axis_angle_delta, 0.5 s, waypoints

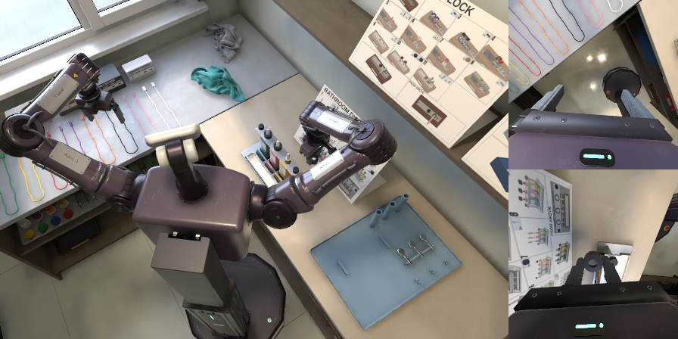R 414 -319 1001, 1 -1 -100, -77 64 -2, 35. L 399 443 1180, 0 0 -100, 0 -100 0, 110. Base. Camera -359 -270 2190, 50 12 -86, 13 -99 -6

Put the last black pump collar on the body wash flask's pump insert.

right position: 1.8 6.9 0.9; rotation: 0.01 0.01 1.00 55.2; gripper: 2.5
base: 0.0 0.0 0.0
